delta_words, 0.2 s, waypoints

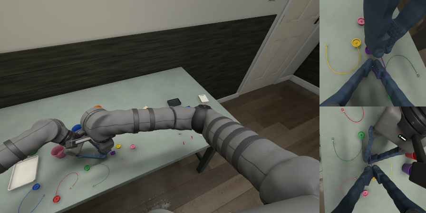R -244 551 286, -28 94 20, -56 -32 77, 0. L -271 630 286, 56 83 -1, -3 0 -100, 0. Camera 648, 0 72 69, 100 0 0

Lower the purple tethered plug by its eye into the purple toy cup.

R right 0 tipaway 0 open 16 L right 0 tipaway 0 close 1
